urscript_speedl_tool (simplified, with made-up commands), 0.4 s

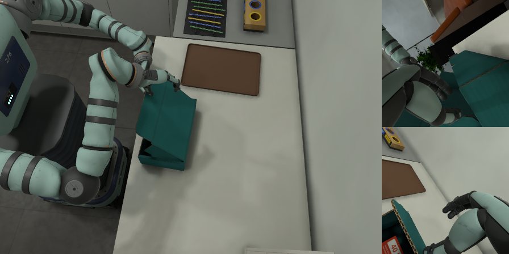R -62 695 444, 17 99 3, 96 -17 21, 61, tips 12 3 105, 18 77 106, 3 76 105. L -93 840 526, 76 27 -59, 58 12 80, 25, tips 13 -18 105, 18 -56 105, 3 -56 105. Base. Camera 941, 3 91 42, 100 -3 0

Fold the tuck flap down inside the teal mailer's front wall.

right: speedl(in_tool([0.000, 0.000, 0.000, 0.00, 0.00, 0.00]), a=5)
right: rq_move(58)
right: set_thumb([0.000, 0.000, 0.000])
right: set_index([0.000, 0.000, 0.000])
right: set_middle([0.000, 0.000, 0.000])
left: speedl(in_tool([0.016, -0.026, 0.037, 0.56, 0.02, 0.02]), a=5)
left: rq_move(186)
left: set_thumb([0.000, -0.003, 0.001])
left: set_index([0.000, 0.000, 0.000])
left: set_middle([0.001, -0.002, -0.001])
set_base([0.000, 0.000, 0.000])
